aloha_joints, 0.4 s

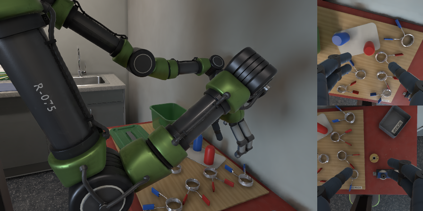R joints 0 11 118 46 -108 101, 544 -140 320, 30 6 -95, 9 -100 -3, 62, tips 0 -40 145, 12 39 146, -12 39 146. L joints 1 50 43 40 -87 97, 748 168 243, 0 0 -100, 16 -99 0, 66, tips 0 42 145, 12 -41 147, -12 -41 147. Torso joints 805. Base. Camera 172 -530 598, 35 87 -33, 93 -36 3
[0.025, 0.865, 0.747, 0.690, -1.517, 1.701, 0.52, 0.000, 0.042, 0.145, 0.012, -0.041, 0.147, -0.012, -0.041, 0.147, 0.005, 0.192, 2.060, 0.803, -1.892, 1.770, 0.49, 0.000, -0.040, 0.145, 0.012, 0.039, 0.146, -0.012, 0.039, 0.146, 0.805, 0.000, 0.000, 0.000]

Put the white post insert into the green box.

[0.025, 0.863, 0.744, 0.691, -1.514, 1.697, 0.52, 0.000, 0.042, 0.145, 0.012, -0.041, 0.146, -0.012, -0.041, 0.146, 0.007, 0.187, 2.057, 0.802, -1.888, 1.763, 0.49, 0.000, -0.040, 0.145, 0.012, 0.039, 0.146, -0.012, 0.039, 0.146, 0.795, 0.000, 0.000, 0.000]
